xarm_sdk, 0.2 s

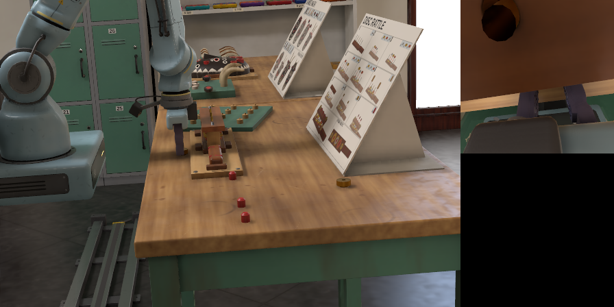R 368 7 16, 0 0 -100, -2 -100 0, 24. Base. Camera 386 -1626 405, 5 97 -25, 100 -7 -6
arm.set_servo_cartesian([367.6, 6.6, 16.3, -180.0, -0.1, -0.9])
arm.set_gripper_position(288)
base.move(0.0, 0.0, 0.0)

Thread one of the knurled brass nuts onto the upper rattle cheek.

arm.set_servo_cartesian([365.7, 10.7, 32.3, -180.0, -0.1, 5.6])
arm.set_gripper_position(4)
base.move(0.0, 0.2, 0.0)
